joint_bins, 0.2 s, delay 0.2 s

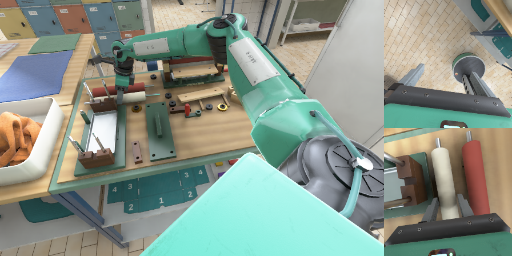R joints 96 36 -114 64 -63 58 -39, 778 -270 39, 18 30 -94, 86 -51 0, 46. L joints -5 115 20 111 119 -94 28, 442 455 300, 0 0 -100, 0 -100 0, 110. Torso joints 628. Base. Head -44 47. Camera 113 -54 533, 49 -47 -74, -69 -72 0

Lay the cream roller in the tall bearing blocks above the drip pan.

128 128 128 129 128 128 128 106 128 128 128 128 128 128 128 255 128 128 128 128 128 128
